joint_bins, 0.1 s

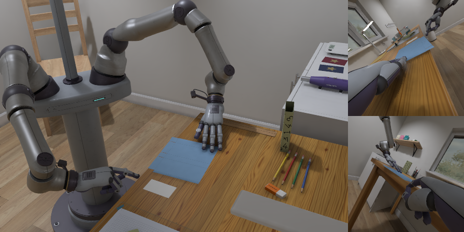R joints 1 86 32 55 64 -100, 648 19 701, -1 53 -85, 27 82 51, 0, tips 36 86 104, 29 125 132, 5 28 84, -11 25 77. L joints 32 49 83 61 32 -117, 555 396 707, 15 -13 -98, -86 47 -20, 37, tips 62 -114 82, 34 -161 103, 5 -174 105, -23 -163 102. Camera 1537 -122 1493, -80 31 -51, 39 92 -5

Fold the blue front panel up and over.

128 128 128 128 128 128 0 128 128 128 128 128 128 128 128 128 128 128 128 129 124 140 140 126 113 79 128 128 128 128 129 129 128 129 129 128 128 128
